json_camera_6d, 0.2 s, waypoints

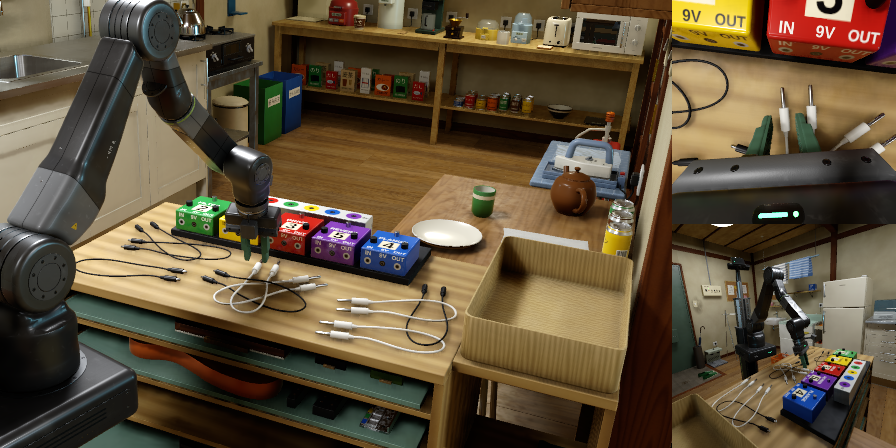R -174 68 1648, 0 80 60, 98 11 -14, 29. Base. Camera 720, 5 -93 -37
{"arm": {"position": [-0.174, 0.068, 1.648], "rotation": [0.178, -0.586, 0.790, 0.984, 0.106, -0.143], "gripper": 0.029}, "base": [0.000, 0.000, 0.000]}

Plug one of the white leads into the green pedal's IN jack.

{"arm": {"position": [-0.175, 0.084, 1.654], "rotation": [0.178, -0.586, 0.790, 0.984, 0.105, -0.144], "gripper": 0.029}, "base": [0.000, 0.000, 0.000]}
